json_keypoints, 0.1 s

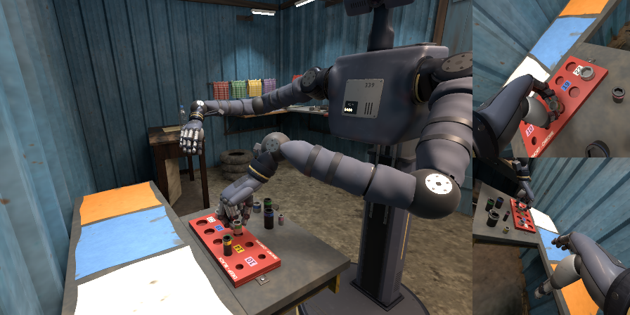R 527 -407 952, 20 28 -94, 53 77 34, 96, tips 15 -12 123, 21 106 124, 4 106 125, -13 107 122, -28 104 102. L 577 -9 855, -1 0 -100, -94 34 1, 16, tips 15 -30 124, 24 -61 125, 6 -61 125, -10 -42 56, -22 -41 52. Base. Camera 850 500 1207, -46 -84 -29, -87 50 -5
{"right": {"points": [503.7, -440.5, 1065.0, 496.4, -451.9, 932.4, 558.5, -362.2, 972.1], "thumb": [15.0, -12.1, 123.1], "index": [21.1, 105.7, 124.2], "middle": [4.0, 106.3, 125.3], "ring": [-12.5, 106.7, 121.6], "little": [-28.2, 104.4, 102.2]}, "left": {"points": [577.9, -9.4, 974.8, 560.4, -2.8, 854.9, 594.2, -15.1, 854.7], "thumb": [15.0, -30.0, 124.1], "index": [23.8, -60.9, 125.4], "middle": [5.6, -61.2, 125.1], "ring": [-10.3, -41.9, 56.1], "little": [-21.7, -41.1, 51.6]}, "base": [0.0, 0.0, 0.000]}

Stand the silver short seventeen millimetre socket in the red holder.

{"right": {"points": [503.5, -440.4, 1065.1, 496.3, -451.7, 932.5, 558.3, -362.1, 972.2], "thumb": [14.9, -12.0, 123.1], "index": [21.1, 105.6, 124.3], "ring": [-12.6, 106.7, 121.6], "little": [-28.2, 104.3, 102.2]}, "left": {"points": [577.1, -9.1, 973.1, 566.9, -5.3, 853.1, 586.7, -12.5, 853.1], "thumb": [16.9, -47.0, 119.0], "index": [22.0, -52.2, 122.4], "middle": [6.3, -54.9, 122.8], "ring": [-10.5, -42.1, 55.7], "little": [-21.2, -41.1, 51.6]}}
